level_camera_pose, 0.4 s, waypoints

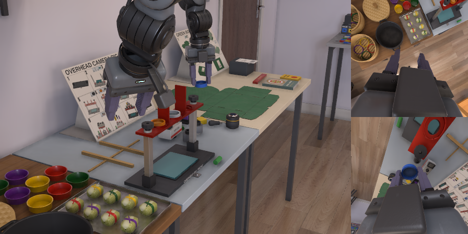R 89 441 1520, 5 100 3, -98 6 -18, 43. L -93 286 796, -24 83 51, 90 0 43, 50. Base. Camera 1480, 0 35 93, 100 0 0
R522610630505600503402506482043 L477571449476583551590500543050 B500500500

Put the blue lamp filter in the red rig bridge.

R511605612501600497402501521038
